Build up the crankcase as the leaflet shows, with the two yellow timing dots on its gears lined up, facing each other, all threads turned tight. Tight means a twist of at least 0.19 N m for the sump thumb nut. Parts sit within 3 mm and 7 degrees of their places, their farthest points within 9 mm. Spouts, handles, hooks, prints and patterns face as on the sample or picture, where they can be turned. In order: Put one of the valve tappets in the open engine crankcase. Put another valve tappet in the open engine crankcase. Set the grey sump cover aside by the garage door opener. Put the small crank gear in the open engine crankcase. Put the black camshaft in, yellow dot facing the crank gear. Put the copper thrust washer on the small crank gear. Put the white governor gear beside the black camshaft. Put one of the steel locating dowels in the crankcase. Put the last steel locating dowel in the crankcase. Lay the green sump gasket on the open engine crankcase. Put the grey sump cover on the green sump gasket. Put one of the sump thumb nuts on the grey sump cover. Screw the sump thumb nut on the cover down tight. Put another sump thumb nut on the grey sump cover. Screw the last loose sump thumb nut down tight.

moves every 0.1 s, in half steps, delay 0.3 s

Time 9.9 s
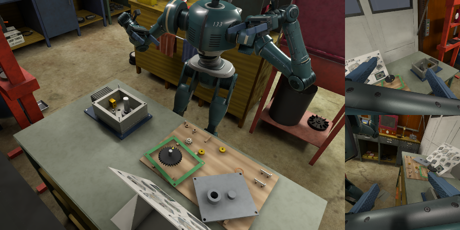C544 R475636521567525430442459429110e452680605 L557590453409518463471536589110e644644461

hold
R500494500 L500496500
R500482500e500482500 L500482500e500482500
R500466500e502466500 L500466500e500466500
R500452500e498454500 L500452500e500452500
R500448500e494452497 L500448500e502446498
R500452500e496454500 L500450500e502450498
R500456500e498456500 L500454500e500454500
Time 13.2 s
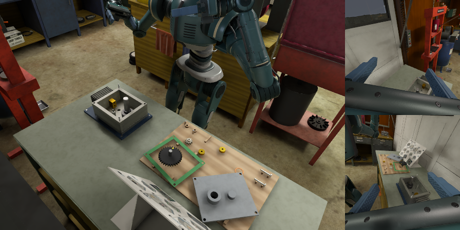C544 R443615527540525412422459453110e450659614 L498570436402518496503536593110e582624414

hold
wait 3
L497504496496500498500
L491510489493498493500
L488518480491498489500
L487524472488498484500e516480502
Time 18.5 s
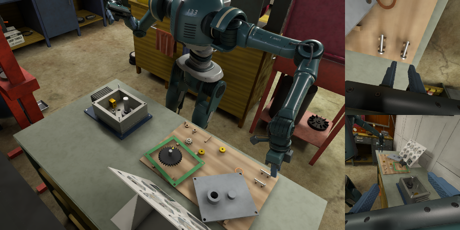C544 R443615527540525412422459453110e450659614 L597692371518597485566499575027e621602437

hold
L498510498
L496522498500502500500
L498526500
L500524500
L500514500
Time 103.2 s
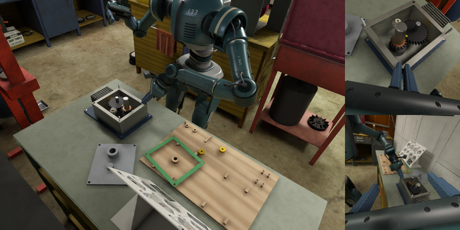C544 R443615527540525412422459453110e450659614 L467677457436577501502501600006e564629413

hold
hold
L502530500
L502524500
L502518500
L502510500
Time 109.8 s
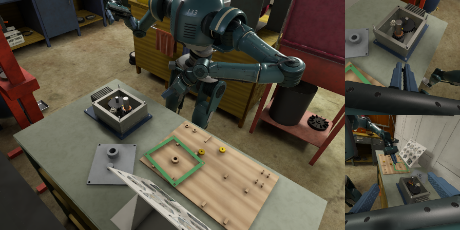C544 R443615527540525412422459453110e450659614 L485658448434573516532508594006e590612415

L390494513502488500500
L392494513502488498500
L392496513502490496500
L392496513502490496500
L392498513505490495500
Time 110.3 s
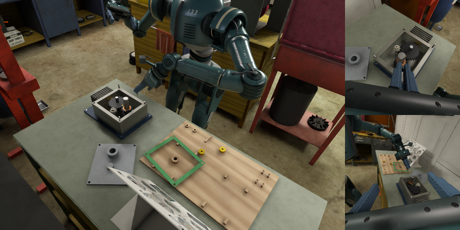C544 R443615527540525412422459453110e450659614 L455655451431572509522508597006e557618410

L392500513505490495500
L392506511505490493500e398494542
L394518511503488492500e401494550
L404534510503488494500e411502556
L435560506503488494500
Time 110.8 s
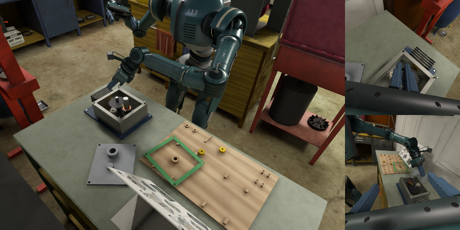C544 R443615527540525412422459453110e450659614 L426654455434575505513504599006e527618419

L468580500502490496500
L492574497502494498500
L500550498502496498500
L502524500
hold
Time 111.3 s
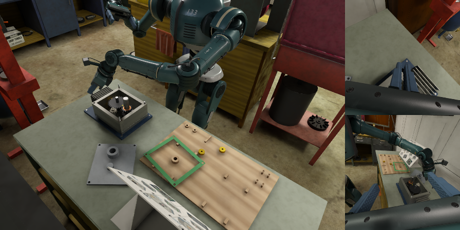C544 R443615527540525412422459453110e450659614 L408668458438579501503501600006e513624429

hold
hold
hold
L500506498
L500512498
L500516498
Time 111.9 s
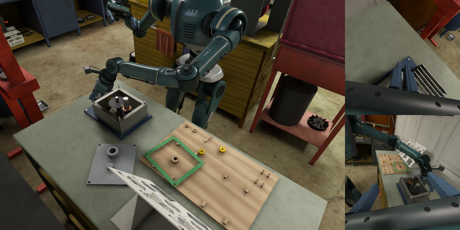C544 R443615527540525412422459453110e450659614 L409672458439579501502501600006e513625430

L500512500
L500506500
L500506500
hold
hold
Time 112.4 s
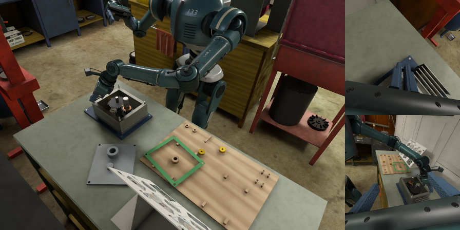C544 R443615527540525412422459453110e450659614 L409674457438579501502501600006e514626430

L500512500
L500522500
L500528500
L502536498
L502542498
L502548498
hold
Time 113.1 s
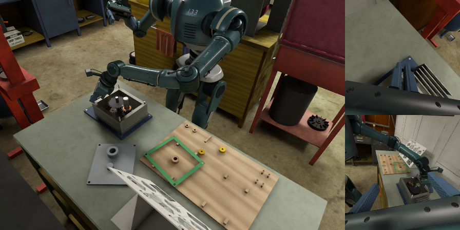C544 R443615527540525412422459453110e450659614 L409675458437578501502501600006e514627430

hold
hold
hold
L502544500
L502546500
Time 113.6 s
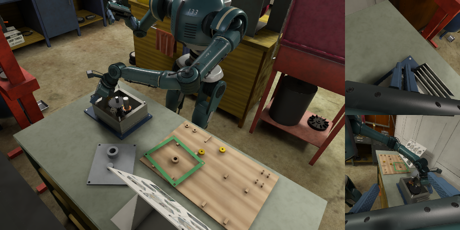C544 R443615528540525412422459453110e450659614 L409677458436577501503501600006e514628430

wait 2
L502538500
L502530500
L500522500
L500512500
L500504500
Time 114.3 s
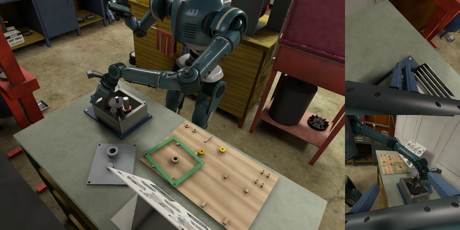C544 R443615527540525412422459453110e450659614 L409677458436577501502501600006e514628430

L500498500
hold
hold
hold
L502496500
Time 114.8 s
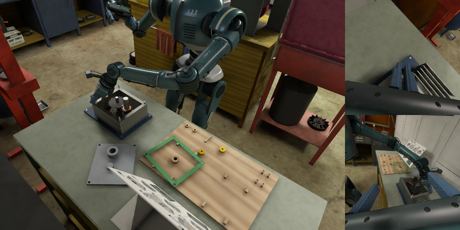C544 R443615527540525412422459453110e450659614 L409677458439579501502501600006e514628431

L502496500500500500513
hold
hold
L500502500
hold
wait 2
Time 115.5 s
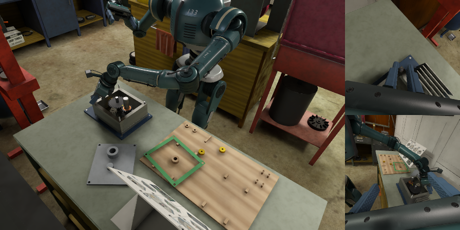C544 R443615527540525412422459453110e450659614 L409676458438579501502501600019e514627430

hold
L500488500
L500470500500498500508
L502440496500492500500
L511424489500488500500
L538436466498484500500
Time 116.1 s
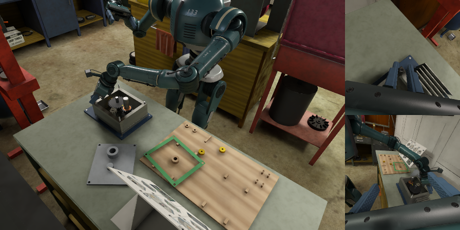C544 R443615527540525412422459453110e450659614 L409674458439579501502501600021e514626430

L568466442498482502500
L583490430498482504500
L585504430497484506500e591500451
L583512432497486506500
L583516432498486504500
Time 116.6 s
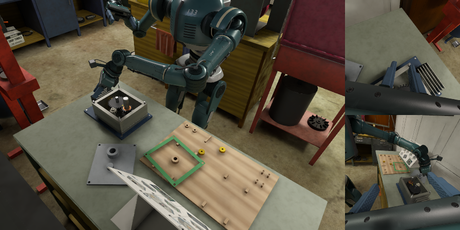C544 R443615527540525412422459453110e450659614 L421661447438578491487502599027e525621421

L585518432500486502500
L585520432500486502500
L585520432502486500500
L585522434504488497500e590488489
L585522434507488493500e581482494
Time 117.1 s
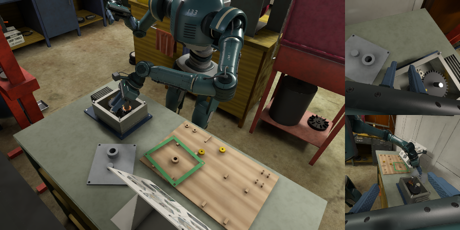C544 R443615527540525412422459453110e450659614 L443665428437575481474502597027e550622412

L585522434507488489500e575484499
L587522434510488487500e570482503
L589522434512488485500
L588522436512488481500
L588524436515488478500
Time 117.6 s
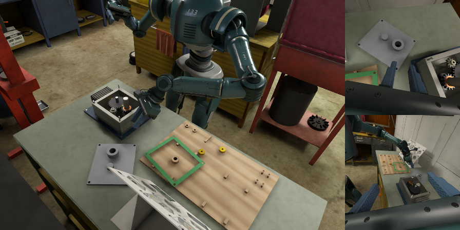C544 R443615527540525412422459453110e450659614 L466671411445581480464499593027e571619411

L590524437517488474500
L590524437518486472500
L590522438518486472500
L590524438518488470500
L590526440516488470500
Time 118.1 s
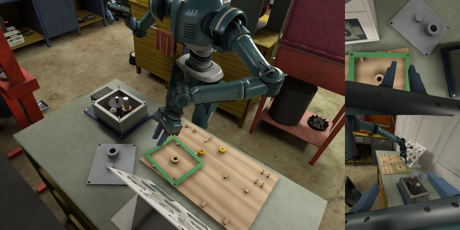C544 R443615527540525412422459453110e450659614 L490677393465593486453495588027e583615413

L586530442514486469500
L577540451514486471500e481498494
L559550461511486473500e474506495
L533546478504490482500
L513538494501496492500
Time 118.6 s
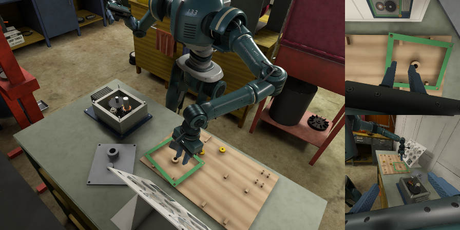C544 R443615527540525412422459453110e450659614 L512685378492600498441497581027e583614413

L502518498
L500506500
hold
hold
L500508500
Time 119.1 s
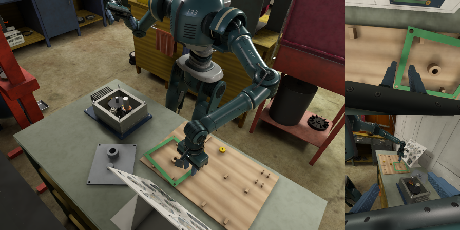C544 R443615527540525412422459453110e450659614 L517693375500600500438500578027e579617412

L500518500500500498500
L498522500
L498520500
hold
hold
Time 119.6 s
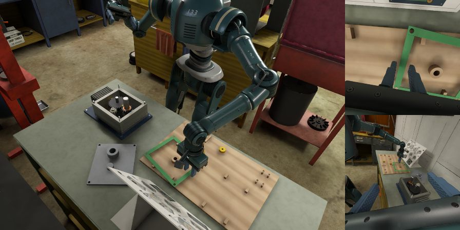C544 R443615527540525412422459453110e450659614 L516696375501600500438501578027e578618412

L500500500
L500500500500500500497
L500500500500500500496
L500500500500500500497
hold
L500500500500500500497
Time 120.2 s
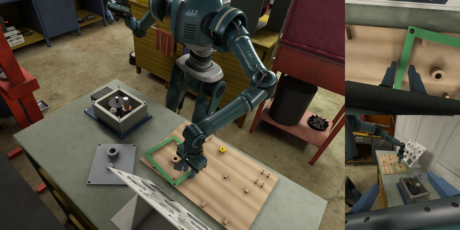C544 R443615527540525412422459453110e450659614 L516697375501600500438501578023e578618412

hold
L500500500500500500497
hold
L500500500500500500497
hold
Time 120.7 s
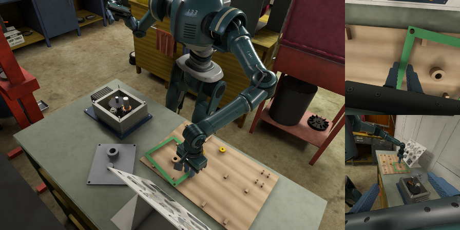C544 R443615527540525412422459453110e450659614 L516697375501600500438501578016e578618412

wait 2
L500486500
L500466500
L498434500500498500500
L498408502500496500500
L493394507500496500500
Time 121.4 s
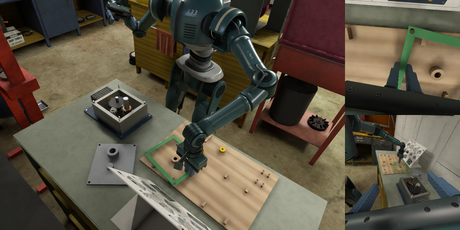C544 R443615527540525412422459453110e450659614 L516694375501600500438501578015e579617412

L484396518500496500500
L463414540502494500500
L444434560502494500500
L430454574500496500500
L428468582500496500500e457490491
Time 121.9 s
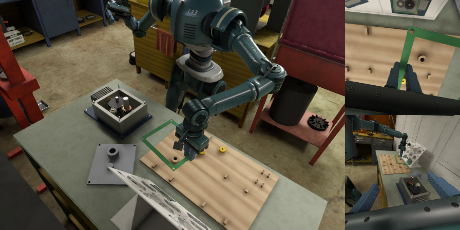C544 R443615527540525412422459453110e450659614 L513669379501600499434501575015e581610412

L425476584500496500500e451492492
L425482584502496500500e440498493
L423490583502496500500e436498494
L423492583500496500500e428502497
L423492585500496500500e425502501
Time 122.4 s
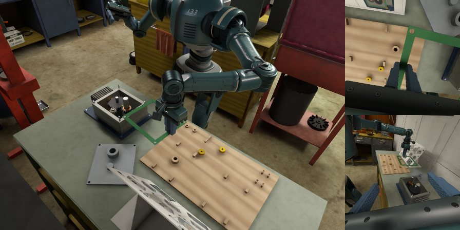C544 R443615527540525412422459453110e451659614 L494660400501600499431501573015e569609410

L425494586502496500500
L425496584502496500500
L423498583500496500500
L423502583500496500500
L428510582500496500500
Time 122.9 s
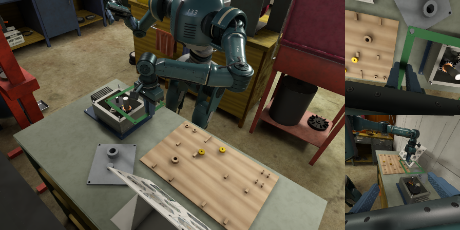C544 R443615527540525412422459453110e450659614 L474658422501600499429501570015e549609410

L442536565500494500500
L460558545
L481558522502498502500
L493542505
L500522498
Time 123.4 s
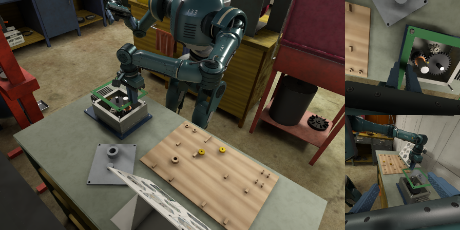C544 R443615527540525412422459453110e450659614 L458665441502600499426502567015e529613417

L500508500500500500500
L500500500
hold
hold
hold
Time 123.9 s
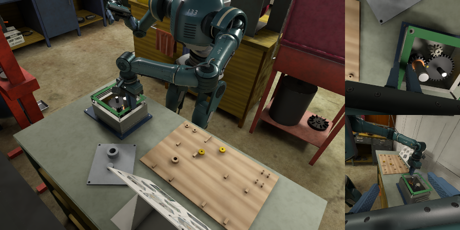C544 R443615527540525412422459453110e450659614 L457671442501600499425501567015e528616418

L500506500
L500512500
L500516500
L500516500
L500518500
L500520500
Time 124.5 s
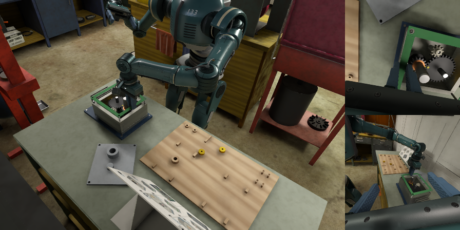C544 R443615527540525412422459453110e450659614 L457673442501600499425501567015e529617418

L500518500
L500514500
L500514500
L500514500
hold
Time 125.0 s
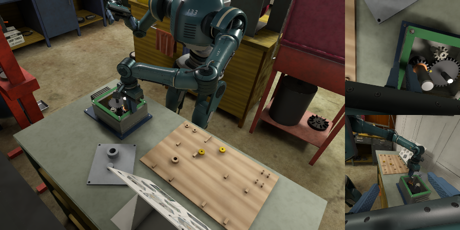C544 R443615527540525412422459453110e450659614 L457677442501600499425501567015e529619418

hold
hold
L500500500500498500509
hold
hold
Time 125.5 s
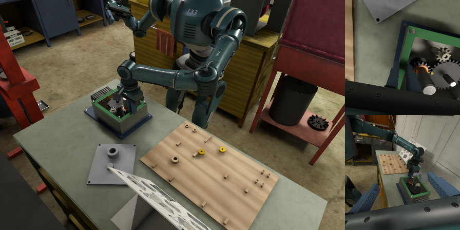C544 R443615527540525412422459453110e450659614 L457679442501600499426501567015e529619418

hold
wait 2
L500486500498502500500
L498468498498504504500
L492444485495508511500
L484432466490512517536
